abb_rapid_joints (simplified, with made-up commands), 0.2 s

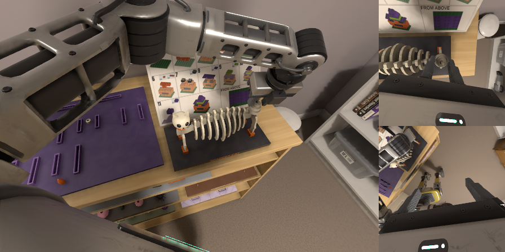R joints 168 40 -127 87 -37 115 -141, 316 -251 553, 0 0 -100, 0 -100 0, 110. L joints 91 -7 -102 66 -104 80 95, 516 -73 149, 33 10 -94, 32 -95 0, 32. Torso joints 483. Base. Head 17 53. Camera 111 21 507, 58 17 -80, 29 -96 0
T_ROB_R: MoveAbsJ [168.0,40.2,-126.9,86.8,-37.0,114.9,-140.8], v10, fine, tool0;
T_ROB_R: g_MoveTo 110.0;
T_ROB_L: MoveAbsJ [91.1,-6.5,-102.4,66.4,-104.3,79.7,94.6], v10, fine, tool0;
T_ROB_L: g_MoveTo 31.9;
Set_torso [482.8];
Set_base [0.0,0.0,0.0];
Set_head [16.6,53.1];

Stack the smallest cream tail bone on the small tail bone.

T_ROB_L: MoveAbsJ [93.2,-5.5,-101.0,68.1,-103.0,81.2,94.0], v150, fine, tool0;
